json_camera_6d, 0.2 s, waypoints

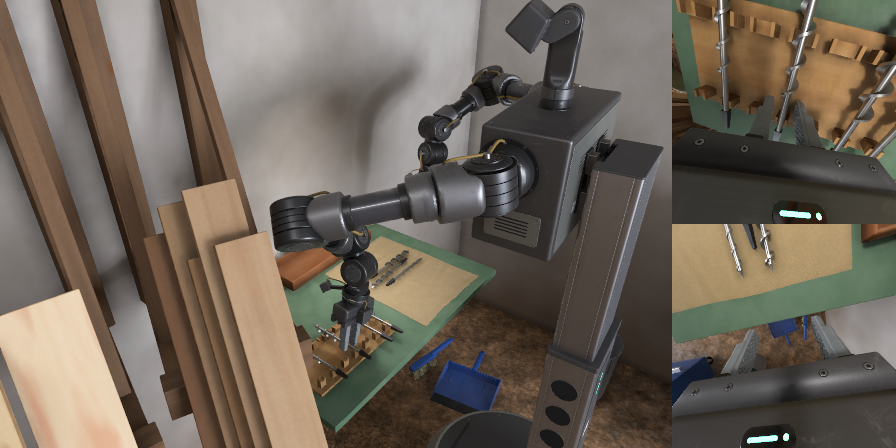R 289 -34 1717, -9 93 37, -74 -31 60, 70. L 31 302 1312, -12 93 34, 66 -18 73, 27. Base. Camera 963, -5 -86 -51
{"right": {"position": [0.289, -0.034, 1.717], "rotation": [-0.666, 0.217, -0.714, -0.741, -0.308, 0.597], "gripper": 0.070}, "left": {"position": [0.031, 0.302, 1.312], "rotation": [-0.742, -0.310, 0.595, 0.660, -0.179, 0.730], "gripper": 0.027}, "base": [0.000, 0.000, 0.000]}

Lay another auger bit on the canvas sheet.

{"right": {"position": [0.290, -0.034, 1.717], "rotation": [-0.666, 0.217, -0.714, -0.741, -0.309, 0.597], "gripper": 0.070}, "left": {"position": [0.031, 0.306, 1.313], "rotation": [-0.741, -0.313, 0.594, 0.661, -0.180, 0.729], "gripper": 0.027}, "base": [0.000, 0.000, 0.000]}
